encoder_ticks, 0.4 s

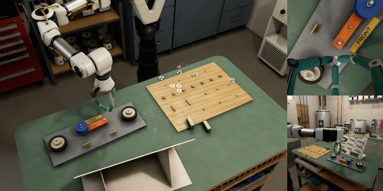R joints 90 78 -93 94 -90 87 9, 469 -447 104, -1 0 -100, -99 -12 1, 12, tips 0 -12 199, 11 6 200, -11 7 200. Torso joints 397. Base. Camera 1289 -651 1066, -62 29 -73, 45 89 -2
3074,2931,989,3113,1019,3036,2153,12,0,-12,199,11,6,200,-11,7,200,397,0,0,2048

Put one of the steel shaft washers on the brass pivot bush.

3057,2942,987,3079,1013,3013,2110,0,0,-2,196,-2,-1,194,2,-2,194,397,0,0,2048
